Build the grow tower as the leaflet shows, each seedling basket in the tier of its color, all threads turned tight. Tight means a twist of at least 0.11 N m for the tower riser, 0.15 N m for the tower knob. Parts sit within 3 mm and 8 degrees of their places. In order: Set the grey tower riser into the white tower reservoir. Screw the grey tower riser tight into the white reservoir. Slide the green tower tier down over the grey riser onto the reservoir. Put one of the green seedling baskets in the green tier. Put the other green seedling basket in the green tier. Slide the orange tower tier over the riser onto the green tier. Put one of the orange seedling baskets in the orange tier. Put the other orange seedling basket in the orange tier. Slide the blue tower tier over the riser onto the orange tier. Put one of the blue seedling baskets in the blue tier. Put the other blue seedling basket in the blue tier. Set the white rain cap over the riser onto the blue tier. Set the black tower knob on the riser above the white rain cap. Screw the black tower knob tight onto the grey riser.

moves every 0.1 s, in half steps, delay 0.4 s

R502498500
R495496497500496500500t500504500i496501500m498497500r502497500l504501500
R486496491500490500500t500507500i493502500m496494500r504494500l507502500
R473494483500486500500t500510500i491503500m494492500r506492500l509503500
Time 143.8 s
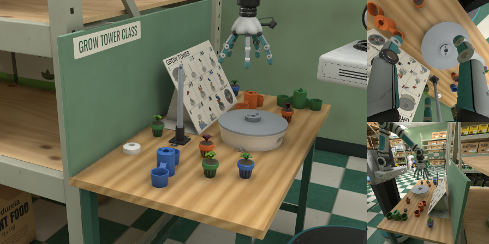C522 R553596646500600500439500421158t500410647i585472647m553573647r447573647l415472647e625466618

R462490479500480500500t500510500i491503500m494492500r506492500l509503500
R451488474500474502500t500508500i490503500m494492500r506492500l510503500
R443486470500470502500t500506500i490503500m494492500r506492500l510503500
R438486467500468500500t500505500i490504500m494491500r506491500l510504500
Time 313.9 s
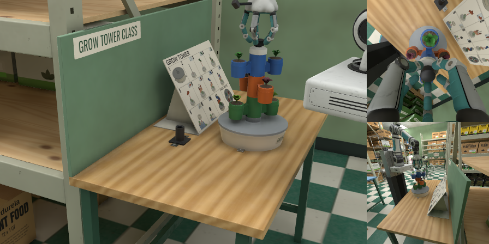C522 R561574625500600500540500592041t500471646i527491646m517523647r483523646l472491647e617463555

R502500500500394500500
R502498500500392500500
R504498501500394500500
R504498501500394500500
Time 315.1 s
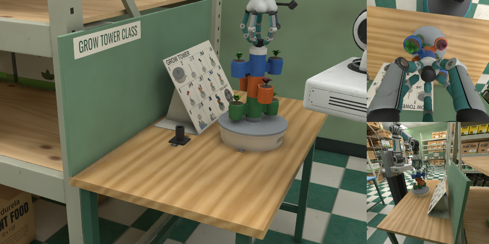C522 R562574626500600500408500461041t500471646i527491646m517523647r483523646l472491647e617463555

R502498500502394500500
R502498500502394500500
R502498500500400500500
R502500500500438500500
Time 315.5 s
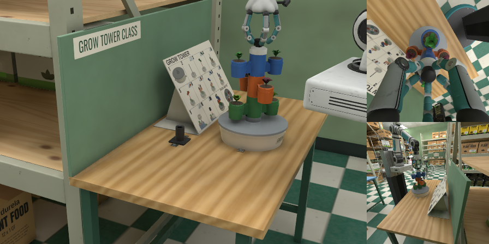C522 R562574626501600500454500411041t500471646i527491646m517523647r483523646l472491647e616463555

R502500500500478500500
R502498499
hold
hold
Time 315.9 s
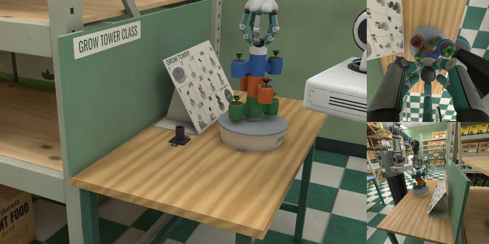C522 R561574626500600500530500405041t500471646i527491646m517523647r483523646l472491647e616463555

hold
Rt500503500i498501500m498497500r501498500l503501500
R502500500500504502500t500505500i496502500m497496500r502497500l505502500
Rm497496500
Rt500505500i496501500m497496500r502497500l505502500
Rt500505500i496501500m500499500r501499500l505501500
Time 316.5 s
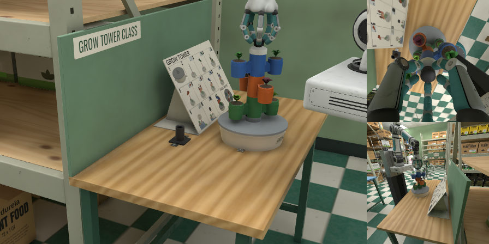C522 R561574626501600500547500412041t500471646i527491646m517523647r483523646l472491647e616463555

R502498500500506500500t500505500i496501500r500501500l505501500
R502498500500542500500t500499500i496502500l500500499
R502500499500580500500t500503498i495502498m495493497r504495498l506502497
R504500499500600500500t500510495i487504493m489486492r509487494l515504492
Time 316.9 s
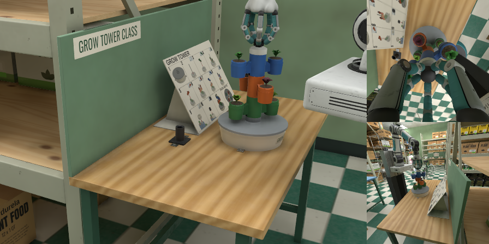C522 R561574626500600500545500411034t500476646i524492646m514520647r484521646l477493647e616463556

R504498499500604500500t500516492i480507487m485481487r513482489l522507487
R502498500500606500500t500516492i479508487m485481487r513482489l523507487
R502498500500606500500
R502498499500606500500t500514492
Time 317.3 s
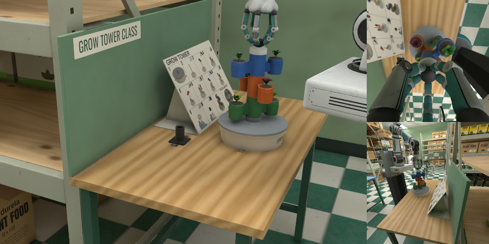C522 R561574626500600500526500403033t500478647i521493647m515520647r485522646l478494647e616463555

R502498499500606500500
R502498499498606500500
R502498499498606500500
R500498500500606500500
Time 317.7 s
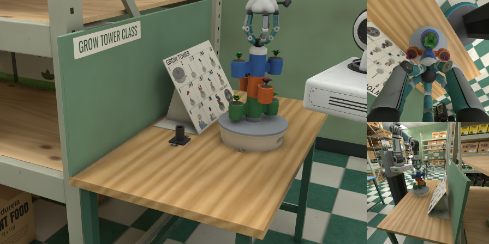C522 R562575626500600500442500418028t500481646i520493646m514518647r486519646l480494646e617463555

R500498500500606500500
R500498500500608500500
R500498500500608500500
R500498500500606500500
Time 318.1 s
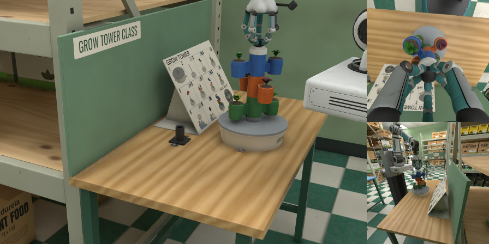C522 R562575626500600500401500483028t500480646i520493646m514518647r486519646l480494646e617463555

R500498500500606500500
R501498502500606500500
R501498502500606500500
R501498502500606500500i481508488r513484489l522506487
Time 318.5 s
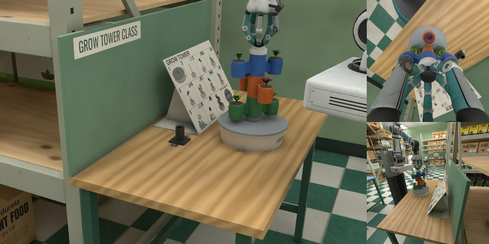C522 R562575625500600500419500559028t500480646i520493646m514518647r486519646l480494646e617463555

R501498502500606500500
R501498502500606500500
R501498502500606500500
R501498502502608500500
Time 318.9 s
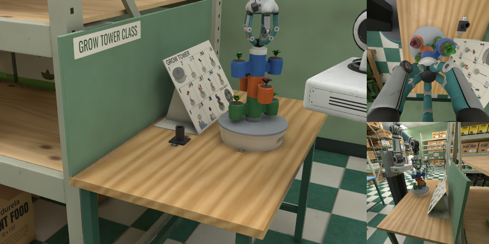C522 R562575625500600500485500599028t500480646i520493646m514518647r486519646l480494646e616463555

R501498502502608500500
R503498503500606500500
R503498503500606502500
R503498503500606500500
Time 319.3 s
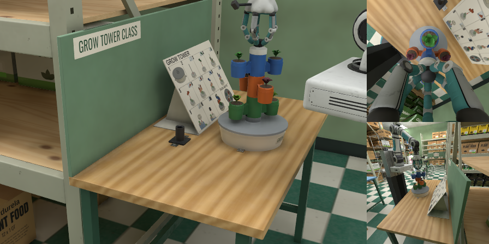C522 R561575625500600499551500586028t500480646i520493646m514518647r486519646l480494646e616463556

R504498501500606500500
R504498501500606500500
R504498501500600500500
R504498501500562500500r514484489
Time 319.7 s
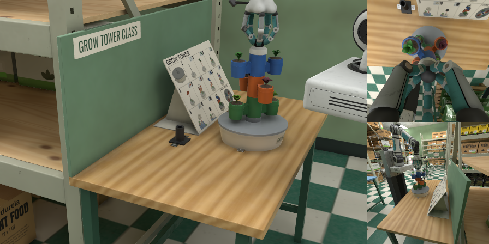C522 R561575626500600500599500514028t500480646i520493646m514518647r486519646l480494646e616463556

R504496501500522500500
hold
hold
R502496500500498500500t500511494i485506492m489485491r511488492l517504491
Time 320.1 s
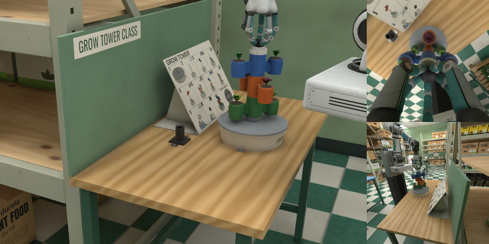C522 R561575626500600500581500441028t500480646i520493646m514518647r486519646l480494646e616463556

R502498500500496500500t500504498i495502497m496495497r504496497l506502497
Rt500499500i501500500m500501500r500501500l499500500
hold
Rt500499500m501500500r500500499
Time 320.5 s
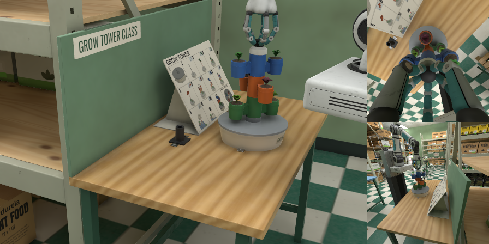C522 R561575626500600500575500433028t500480646i520493646m514518647r486519646l480494646e616463556

Ri501500500r500500499l500500499
Rt500497500i503499500m502502500r499502500l498499500
R504498499500492500500t500494499i505498499m503504499r497504500l494498499
R502498499500458500500t500495500i504499500m502504499r497504500l494498500
R502498499500420500500t500496500m500502499r498502500l496499500
R502498499500400502500r500500501l499499501
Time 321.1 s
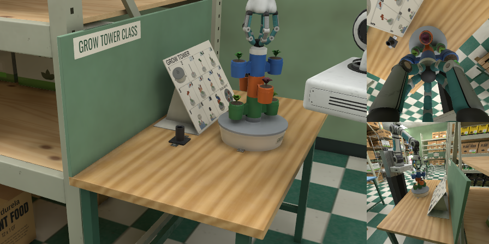C522 R561575626500600500576500435033t500478646i522492646m516520647r484521646l478493647e616463556

R502498499500396502500m499500500
R502500499502394500500r501499500
R502500499502394500500r501499500
R502498499500394500500
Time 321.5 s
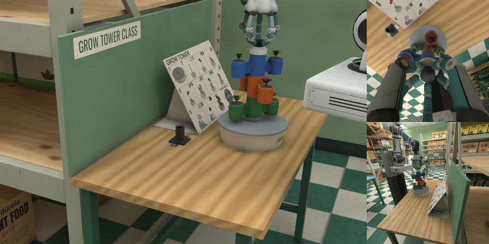C522 R561575626501600500592499460042t500472646i526491646m517523646r482525646l473491646e616463556

R502498500500394500500
R502498500500394500500
R504498499500394500500
R504498499500394500500
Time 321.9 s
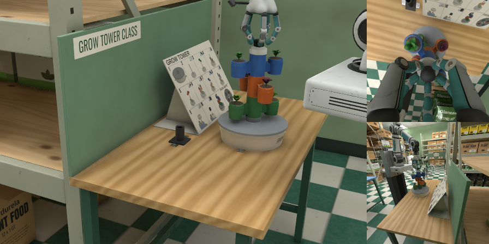C522 R561575625500600500589500546041t500471646i527491646m517523646r483524647l473491647e616463555

R504500499500394500500
R502500500500394500500
R502498500500394500500
R502498500500394500500
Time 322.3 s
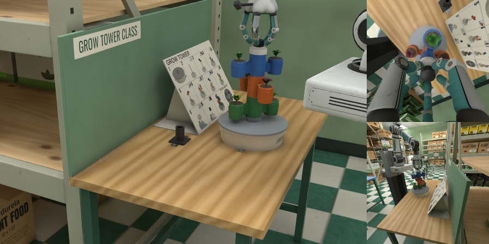C522 R561575625500600500530500595041t500471646i527491646m517523646r483523647l473491647e617463555

R504498501500394500500
R504500501500394500500
R502498500500394500500
R502498500500394500500
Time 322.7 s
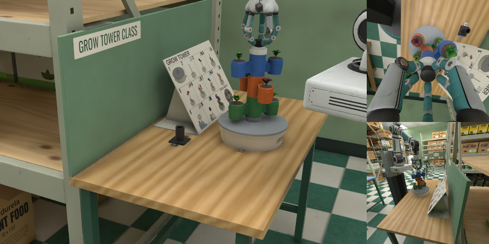C522 R562575625500600500453500588041t500471646i527491646m517523646r483523647l473491647e617463555

R502498500500394500500
R502500500500394500500
R502500500500394500500
R502498500500394500500
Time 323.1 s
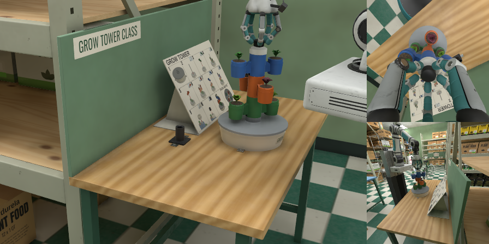C522 R562575626500600500408500538041t500471646i527491646m517523646r483523647l473491647e617463555

R502498500502394500500
R502498500502394500500
R502498500500394500500
R502498500500394500500
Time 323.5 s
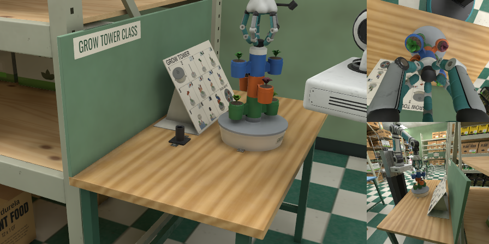C522 R562575626500600500412500452041t500471646i527491646m517523646r483523647l473491647e616463556

R502500500500394500500
R500500498500394500500
R500498498500402500500
R502498500500438502500
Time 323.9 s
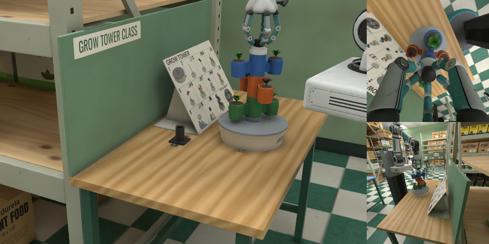C522 R562575626500600500472500404041t500471646i527491646m517523646r483523647l473491647e616463556

R502498500500476502500
hold
hold
R502498499500504500500t500501501i499501501r501498500l502501500
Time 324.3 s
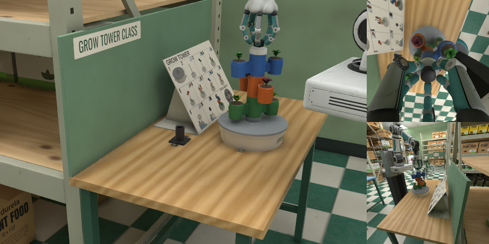C522 R561575626501600500543500410041t500471646i527491646m517523646r483523647l473491647e616463556

R502498500500506500500t500504501i496502501m498497501r503496500l506502500
Ri495502500r503496500
Rt500506499i494502499m498496500r503496499l506502499
Rt500506499i494502499m497495499r501499499l506502499
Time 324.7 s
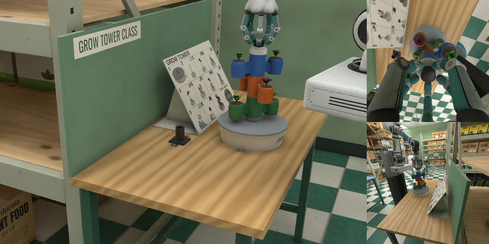C522 R561575626500600500547500412041t500471646i527491646m517523646r483523647l473491647e616463556

R504500499500506500500t500506500i497501500m498497500l505502500
R504500499500542500500i500500499m500499500l500501500
R504500501500580500500t500503499i493502497m496494497r504494498l507502497
R504500501500600500500t500508494i485505492m490487492r509487493l515504491
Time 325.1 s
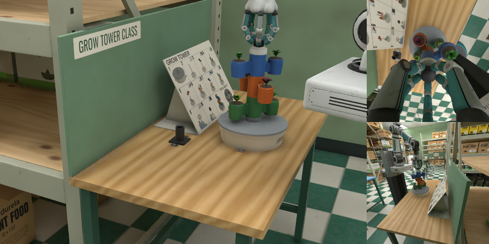C522 R561575626500600500545500411034t500476647i522493647m515521647r485520647l478493647e616463556

R504500499500604500500t500514491i478508487m485481487r513481488l523506486
R502498499500606500500t500515491i478508486m485481486r514481487l523507485
R502498499500606500500t500514492i478508487m486481487r513481488l522508486
R502498500500606500500r513482488
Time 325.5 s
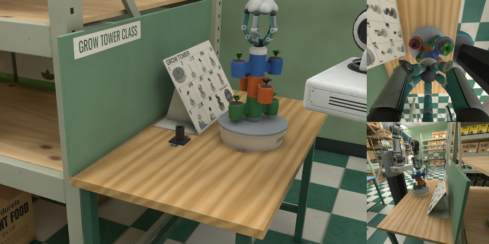C522 R561575626500600500516500401031t500480647i521493647m515520647r485521647l479494647e616463556

R502498499500606500500i479509487
R502498499500606500500
R502498499500606500500
R502498500500606500500
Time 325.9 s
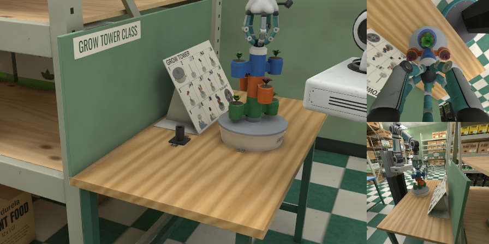C522 R562575626500600500434500424028t500480646i520493646m514519646r486519646l481493646e616463555

R502498500500606500500
R500498500500608502500
R500498500500608502500
R500498500500606500500
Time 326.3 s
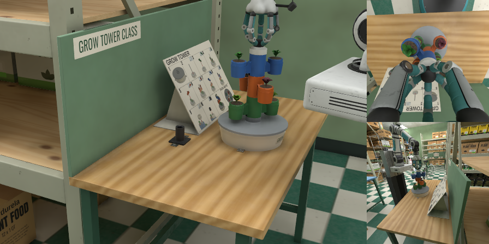C522 R562575626500600500400500493028t500480646i520493646m514519646r487519646l481493646e616463555

R500498500500606500500
R500498502500606500500
R501498502500606500500i479510487r512481488
R501498502500606500500
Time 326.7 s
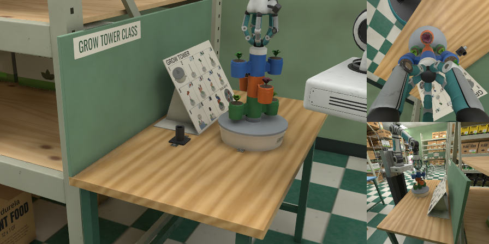C522 R562575625500600500425500567028t500480646i520493646m514519646r487519646l481493646e617463555

R501498502500606502500
R501498502500606502500
R501498502500606500500
R501498502500606500500
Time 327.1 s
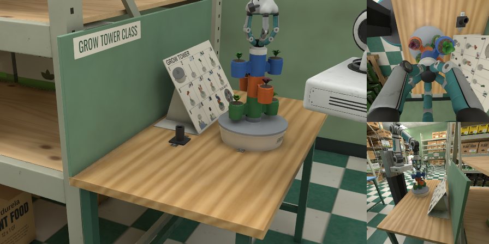C522 R562575625500600500495500600028t500480646i520493646m514519646r486519646l481493646e616463555

R501498502500606500500
R503498503500608500500
R503498503500608500500
R503498503500606500500
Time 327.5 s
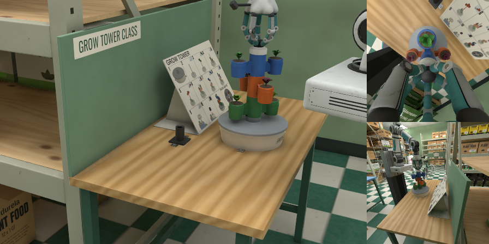C522 R561575625500600500567500574028t500480646i520493646m513519646r486519646l481493646e616463555

R504498501500606500500
R504498501500606500500i480510488l521509487
R504498501500598502500
R504496501500562500500
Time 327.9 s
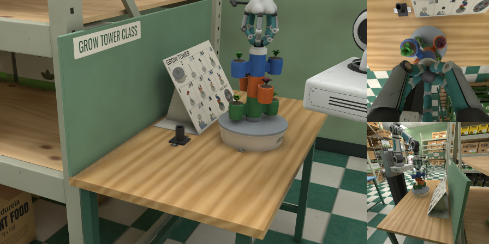C522 R561575626500600500599500514028t500480646i520493646m513519646r486519646l481493646e616463556

R504496501500524500500
hold
hold
R502498499500496500500t500511495i485507492m490485491r510486492l516508491
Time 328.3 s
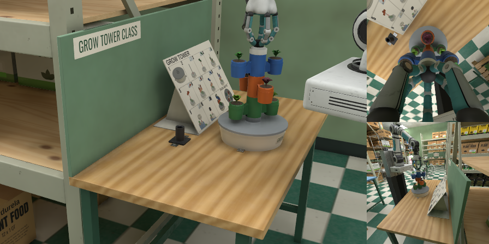C522 R561575626500600500581500441028t500480646i520494646m513519646r486519646l481493646e616463556

R502498499500494500500t500504498i495503497m497495497r503495497l506503497
Rt500499500i500499500m501500500r500501500l499500500
hold
Rt500499500i501500500m501500500r500501500
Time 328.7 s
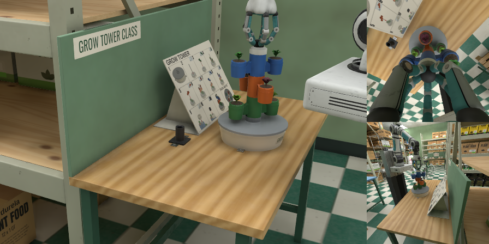C522 R561575626500600500574500433028t500481646i520494646m513519646r486519646l480493646e616463556

Rl500500499
R502498500t500497499i503500499m502502499r499502499l498499499
R502498500500494500500t500494499i506498499m503504499r497504499l494499499
R502498499500458500500t500494500i506498500m503504500r497504500l494499500
R502498499502420500500t500496501i504499501m501502501r499502501l496500501
R502498499502400500500i501500501m500500501
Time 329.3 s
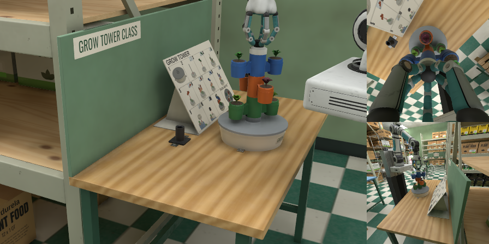C522 R561575626500600500576500435033t500478646i522493647m515521647r484521646l478492647e616463556

R502498499500396500500r501499500
R502500499500394500500m500499500r501499500
R502500500500394502500
R502498500500394500500
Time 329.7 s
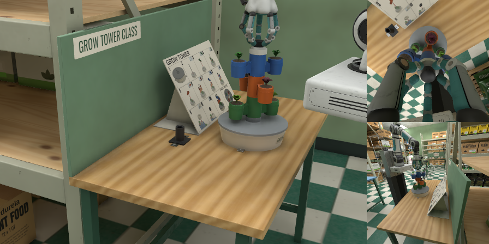C522 R561575626500600501595500469043t500472646i528491646m517524647r482524646l473491647e616463556

R502498500500394500500
R502498499500392500500
R504498499500392500500
R504498499500394500500
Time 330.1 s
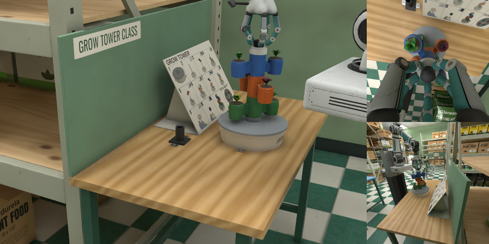C522 R561575626500600500589500546042t500471646i527491647m517524647r483524647l472491647e616463555

R504500499500394500500
R504500501500394500500
R502498500500394500500
R502498500500394500500
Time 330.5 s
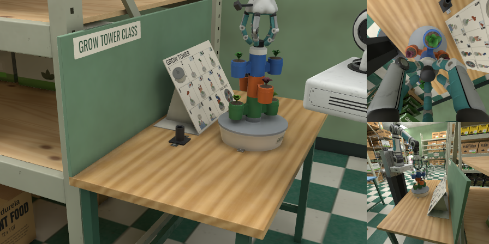C522 R561575625500600500529500596041t500471646i527492647m517524647r483523647l472491647e616463555

R502498500500394500500
R504498501500394500500
R504500501500392500500
R502500500500392500500
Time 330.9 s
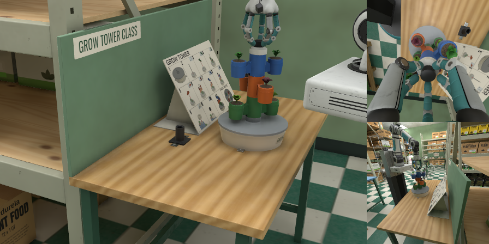C522 R562575626500600500453500588041t500471646i527492647m517524647r483523647l472491647e616463555

R502498500500394500500
R502498500500394500500
R502498500500402500500
R502498500500438500500
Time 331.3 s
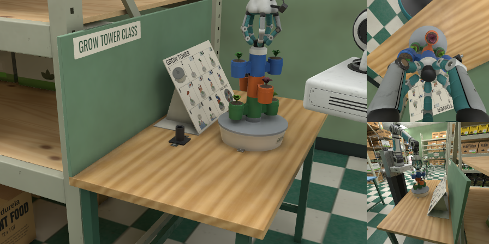C522 R562575626500600500404500528041t500471646i527492647m517524647r483523647l472491647e616463556

R502498499500476500500
hold
hold
R502500500502504500500t500501500i498500500m498498500r501499500l502500500
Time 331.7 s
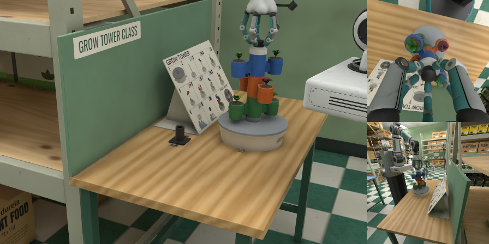C522 R562575626500600500407500462041t500471646i527492647m517524647r483523647l472491647e616463556

Rt500505500i495501500m497495500r503496500l505501500
R502498500500504502500m497495500l505502500
Rt500505500i495502500m496495500r503496500l506502500
Rt500505500i495502500m499499499r503496500l506502500
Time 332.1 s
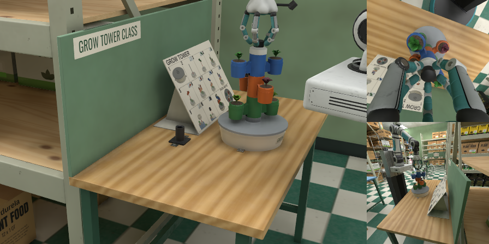C522 R562575626501600500412500452041t500471646i527492647m517524647r483523647l472491647e616463556

R502498500500506500500t500505500i497501500r503496500l506502500
R502500499500542500500t500504498i493502496m494492496r504494497l507502496
R502500499500582500500t500512493i480506488m486481488r511484489l519506488
R502500499500600500500t500518488i472510481m481474481r516477482l527508481
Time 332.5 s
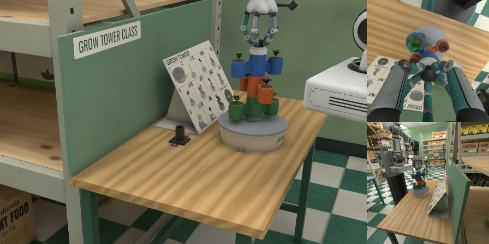C522 R562575626500600500411500455032t500477647i523493647m515520648r486520647l478493647e616463556

R502498499500604500500t500521486i469511478m480473478r518475479l531509478
R502496499500604500500t500523486i467513476m478471476r519473477l533509476
R502496499500604500500i468513476m479471476
R502496499500604500500t500522486
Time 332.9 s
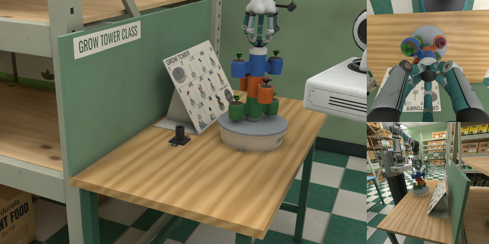C522 R562575626500600500400500493028t500479646i521492646m514518647r487518646l480494647e616463555

R502496499500604500500
R502496500500604502500
R500496500500604502500
R500496500500604500500
